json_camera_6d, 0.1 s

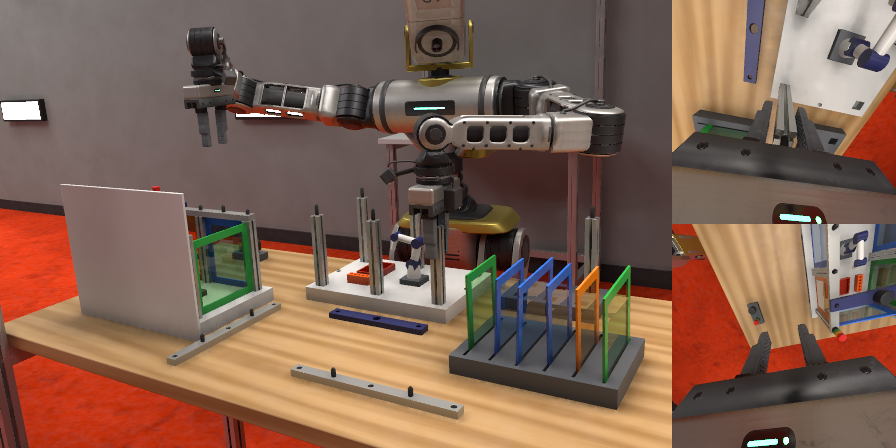R -268 -186 1498, 7 97 24, -56 23 -79, 39. L 180 45 1210, 7 97 24, 56 -24 79, 33. Base. Camera 477, -7 -97 -24
{"right": {"position": [-0.268, -0.186, 1.498], "rotation": [0.824, 0.080, -0.561, -0.563, 0.235, -0.792], "gripper": 0.039}, "left": {"position": [0.180, 0.045, 1.210], "rotation": [-0.826, -0.080, 0.558, 0.559, -0.237, 0.794], "gripper": 0.033}, "base": [0.000, 0.000, 0.000]}

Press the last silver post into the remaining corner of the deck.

{"right": {"position": [-0.268, -0.186, 1.499], "rotation": [0.824, 0.080, -0.561, -0.563, 0.235, -0.792], "gripper": 0.039}, "left": {"position": [0.179, 0.040, 1.209], "rotation": [-0.826, -0.080, 0.558, 0.560, -0.237, 0.794], "gripper": 0.033}, "base": [0.000, 0.000, 0.000]}
